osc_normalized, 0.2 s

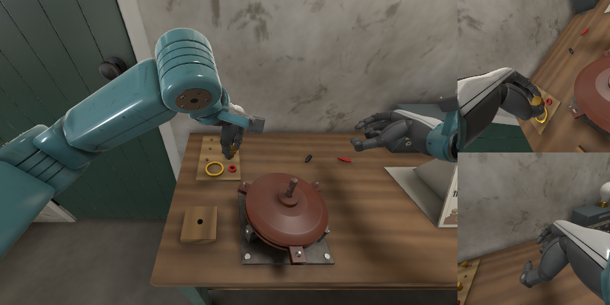R 553 -284 170, 44 63 -64, 82 -57 0, 32, tips 16 14 108, 16 80 109, 7 44 74. L 531 -6 148, 0 -1 -100, -94 35 0, 17, tips 15 -29 124, 24 -61 126, 6 -61 124. Base. Head 0 43. Camera 230 0 415, 73 0 -68, 0 -100 0

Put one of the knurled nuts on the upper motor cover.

[0.000, 0.000, 0.000, 0.000, 0.000, 0.000, 0.33, 0.000, 0.000, 0.000, 0.000, 0.000, 0.000, 0.000, 0.000, 0.000, -0.190, -0.122, -0.069, 0.000, 0.000, 0.000, 0.95, 0.000, 0.000, 0.000, 0.000, 0.000, 0.000, 0.000, 0.000, 0.000, 0.000, 0.000, 0.000, 0.000, 0.000]
